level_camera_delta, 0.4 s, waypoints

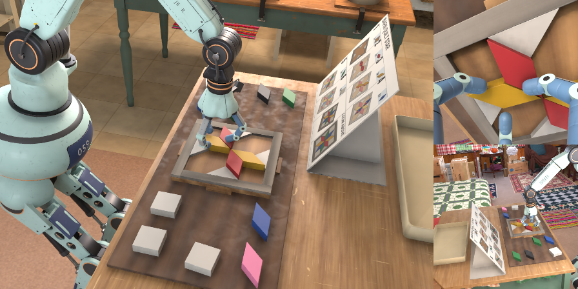R 23 708 924, -3 100 -1, 43 0 -90, 50, tips 0 -34 135, 27 15 134, -30 17 136. Base. Camera 750, 2 62 79, 100 -4 0

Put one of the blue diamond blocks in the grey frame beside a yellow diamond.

R499494504500500500506t500499500i506505504m500500500 B500500500
